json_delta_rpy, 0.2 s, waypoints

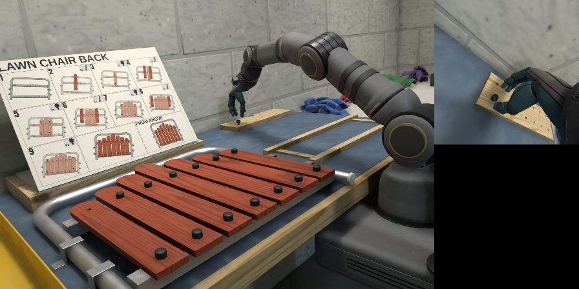R 674 -139 57, 0 0 -100, 98 -22 0, 33, tips 13 16 104, 20 61 106, 6 62 105. Base. Camera -165 706 289, 72 -63 -27, -68 -73 -10

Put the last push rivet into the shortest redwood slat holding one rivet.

{"arm": {"position": {"x": -1.0, "y": 3.1, "z": -15.4}, "grip": 0.13, "thumb": {"thumb_x": 0.0, "thumb_y": 12.0, "thumb_z": 0.0}, "index": {"index_x": 0.0, "index_y": -12.0, "index_z": 0.0}, "middle": {"middle_x": 0.0, "middle_y": -12.0, "middle_z": 0.0}}, "base": {"forward": 0.0, "left": 0.2, "turn_left": 0.0}}
